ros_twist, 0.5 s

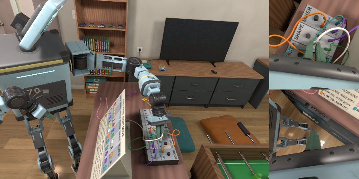R 288 9 186, -16 50 -85, 95 30 0, 0. L 599 478 81, 48 -14 -87, -27 -96 0, 9. Base. Camera 1005 -9 781, -68 48 -55, 54 84 7

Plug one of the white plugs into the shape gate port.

right_twist: {linear: {x: 0.000, y: 0.000, z: 0.000}, angular: {x: 0.00, y: 0.00, z: 0.00}}
right_gripper: {position: 0.000}
left_twist: {linear: {x: -0.002, y: 0.000, z: -0.006}, angular: {x: 0.00, y: 0.00, z: 0.00}}
left_gripper: {position: 0.000}
cmd_vel: {linear: {x: 0.000, y: 0.000}, angular: {z: 0.000}}
